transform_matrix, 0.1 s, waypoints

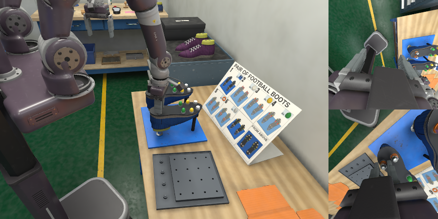R 358 -263 184, 0 0 -100, 88 48 0, 24. L 370 138 391, 0 0 -100, 57 -82 0, 94. Base. Camera -140 -749 724, 58 53 -62, 69 -72 3
right matrix: -0.479 0.878 0.000 0.358 0.878 0.479 0.004 -0.263 0.003 0.002 -1.000 0.184; gripper: 0.024
left matrix: 0.821 0.572 0.000 0.370 0.572 -0.821 0.000 0.138 0.000 0.000 -1.000 0.391; gripper: 0.094
base: 0.000 0.000 0.000

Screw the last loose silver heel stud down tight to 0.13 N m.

right matrix: -0.476 0.880 0.001 0.358 0.880 0.476 0.004 -0.263 0.003 0.003 -1.000 0.184; gripper: 0.000
left matrix: 0.821 0.571 0.001 0.371 0.571 -0.821 0.002 0.138 0.003 -0.001 -1.000 0.391
